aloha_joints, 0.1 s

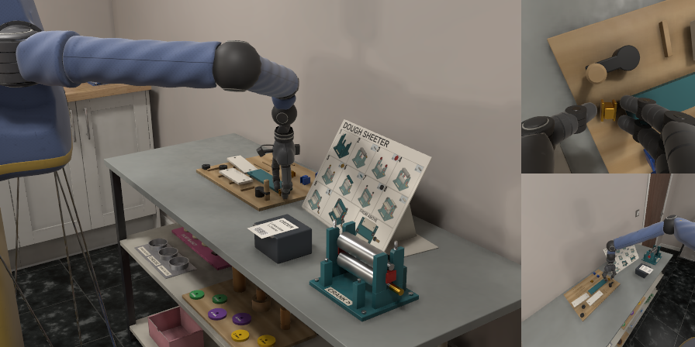R joints 90 33 -108 95 -63 2 69, 802 -120 39, 2 17 -99, 13 98 17, 30, tips 0 -27 177, 15 26 178, -15 25 178. Torso joints 750. Base. Camera 195 -2004 812, 26 90 -34, 96 -28 -3
[1.574, 0.582, -1.881, 1.651, -1.103, 0.034, 1.202, 0.20, 0.000, -0.027, 0.177, 0.015, 0.026, 0.178, -0.015, 0.025, 0.178, 0.750, 0.000, 0.000, 0.000]

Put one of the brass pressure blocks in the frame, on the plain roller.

[1.572, 0.582, -1.881, 1.650, -1.101, 0.035, 1.200, 0.15, 0.000, -0.023, 0.177, 0.015, 0.021, 0.178, -0.015, 0.020, 0.178, 0.750, 0.000, 0.000, 0.000]
